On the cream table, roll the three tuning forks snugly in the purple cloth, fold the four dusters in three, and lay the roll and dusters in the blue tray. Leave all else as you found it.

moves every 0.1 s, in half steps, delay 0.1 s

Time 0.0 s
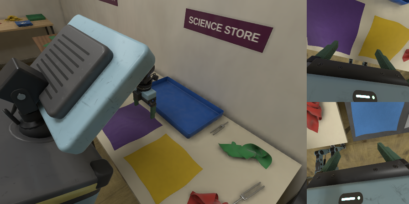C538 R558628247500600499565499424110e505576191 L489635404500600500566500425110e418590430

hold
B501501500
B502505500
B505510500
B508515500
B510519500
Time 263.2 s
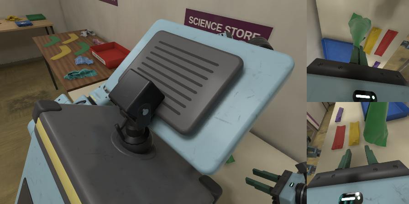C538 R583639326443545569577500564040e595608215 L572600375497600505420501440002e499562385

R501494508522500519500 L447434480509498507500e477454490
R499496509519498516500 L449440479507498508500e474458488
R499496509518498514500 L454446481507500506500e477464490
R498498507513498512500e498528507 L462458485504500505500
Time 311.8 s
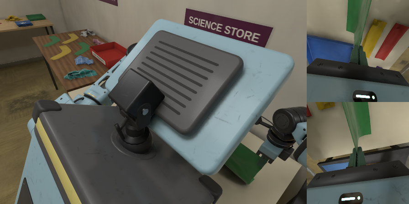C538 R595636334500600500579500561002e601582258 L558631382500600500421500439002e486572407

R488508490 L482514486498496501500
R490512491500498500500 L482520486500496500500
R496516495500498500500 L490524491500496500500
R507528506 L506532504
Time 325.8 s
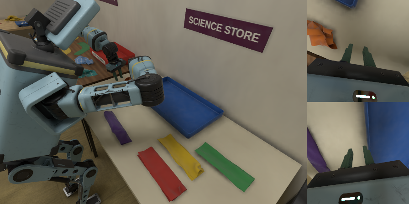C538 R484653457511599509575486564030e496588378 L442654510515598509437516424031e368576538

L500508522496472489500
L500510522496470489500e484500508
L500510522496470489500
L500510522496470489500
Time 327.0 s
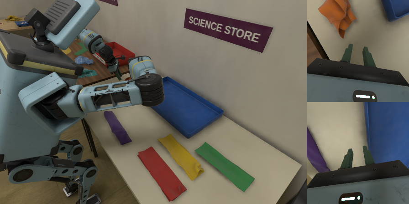C538 R484653457511599509575486564030e496588378 L442661526533593518511515402031e359581544

L500512523496466489500
L500512523496466489500
L500510523496468489500
L500508523496470489500
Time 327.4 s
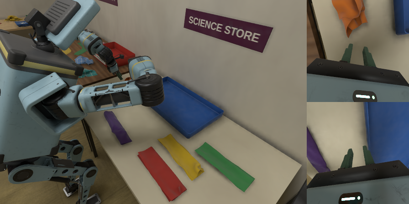C538 R484653457511599509575486564030e496588378 L442664531536590524536510407031e357584545

L499508520498472488500
L498510518498474490500
L500508517496476491500e498504501
L500506517496478491500e500502500
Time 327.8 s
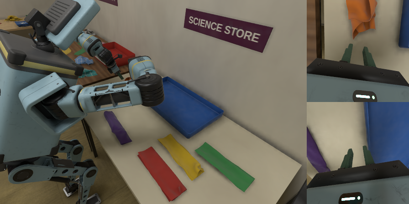C538 R484653457511599509575486564030e496588378 L442666535538588529554504416031e356586546

L499506515497480493500e497510503
L501504515498482494500
L500508511499486496500
L501504508499488496500
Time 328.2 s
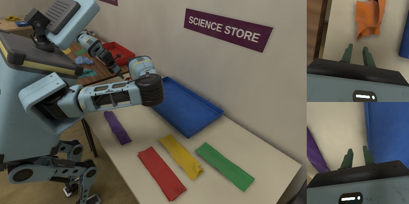C538 R484653457511599509576486564030e496588378 L442667537538587532563501422031e356588547

hold
L499500503499498498500
L500500500
hold
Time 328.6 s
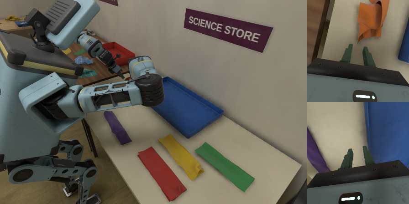C538 R484653457511599509575486564030e496588378 L442667538538587532565500424031e355589547

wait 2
L503510503
L508518505
L512526508
L515528511500500500497
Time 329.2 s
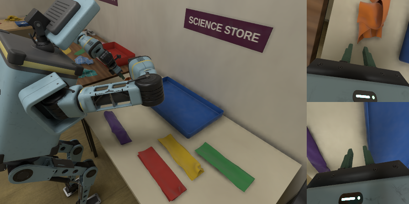C538 R484653457511599509575486564030e496588378 L443670539538587532565500424031e357591547

L515532511
L515530511e516516496
L512524508e515508494
L509518507
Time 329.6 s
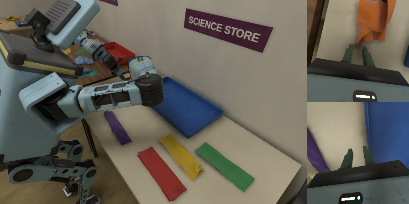C538 R484653457511599509575486564030e496587378 L446676541538587532565500424028e360594546

L506510504
hold
hold
hold
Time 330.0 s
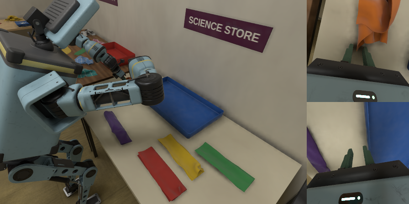C538 R484653457511599509575486564030e496587378 L447678542538587532565500424028e361595546

L498500501502500499494
hold
L500500500500500500494
L500500500500500500494
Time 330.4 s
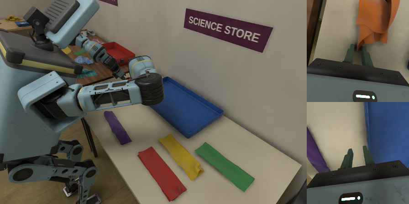C538 R484653457511599509575486564030e496587378 L447678542538586533565500424021e361595546

hold
L500500500500500500494
hold
L500500500500500500497
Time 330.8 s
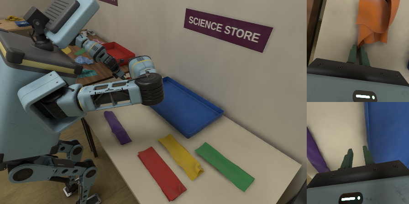C538 R484653457511599509575486564030e496587378 L447678542538586533565500424010e361595546

hold
L499500498500500500497
hold
hold
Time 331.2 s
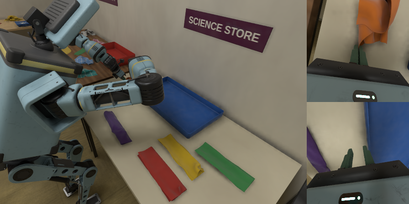C538 R484653457511599509575486564030e496587378 L447678542538586533565500424002e361595546

hold
hold
R496494500505500507500 L507478502497500503504
R492488501508500516503 L514454503494500507500
R489482500510500522500 L519434504493500509500
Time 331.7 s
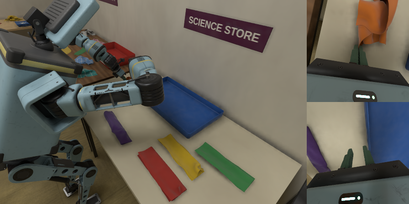C538 R483651457503599513576489564033e496588376 L448672542535589530565500424002e361593545

R487480501514500525500 L516428502491500510500e508460493
R485478501517500528500 L515420501489500511500e508456488
R485476501517500528503 L516416496490498512500e514460486
R485478501517500528500 L514416492492498512500e516466485
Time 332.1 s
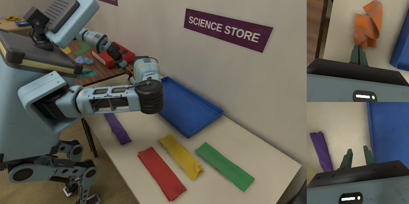C538 R480646457484596525578497563036e496591368 L452654542527593524566500425002e363584543

R487476505518500525500 L511414489491498510500e511462485
R488480502522498524500 L503418486491496510500e511464485
R488478502524498523500 L500414478491494510500e513462482
R488478502526498522500 L496412472491494510500e508460482
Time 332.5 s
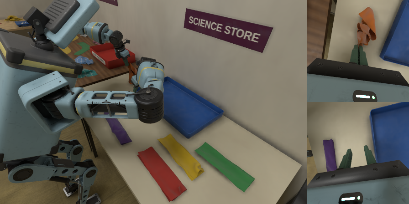C538 R477641458468586539577500563036e496594360 L452636538520596518568499427002e365576540

R489478504526498522503 L494410468493496509500e507458480
R491476505526498522500 L491412465493494509500e507458478
R491478505526498522500 L486416465491494510500e507460478
R489482504524498519500 L486420463491494510500
